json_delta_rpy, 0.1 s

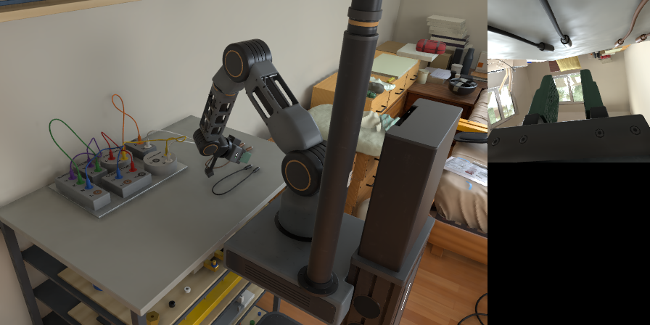R 422 -231 68, -19 -81 -56, 97 -23 1, 31. Base. Camera -283 806 772, 48 -72 -50, -82 -58 4

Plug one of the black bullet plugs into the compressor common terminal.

{"arm": {"position": {"x": -0.5, "y": -4.6, "z": -10.0}, "rotation": {"roll": 0.0, "pitch": 0.0, "yaw": 0.5}, "grip": 0.24}}
